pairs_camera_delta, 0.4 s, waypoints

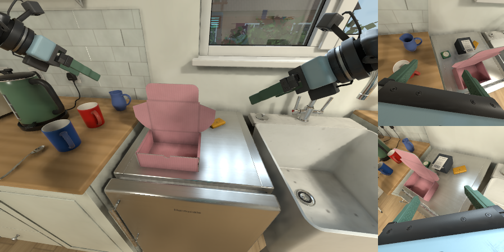R 203 -78 343, -48 22 85, 81 -26 52, 110. L -325 -163 417, 38 22 90, 85 29 -44, 110. Base. Camera 408, 0 -82 -57

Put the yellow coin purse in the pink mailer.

R: position x=-8 y=-52 z=+28 rotation rx=+0.2 ry=+15.5 rz=+4.0 | L: position x=-1 y=+0 z=+0 rotation rx=+0.0 ry=-0.7 rz=+0.1 | base forward=+0 left=+0 turn_left=+0.0
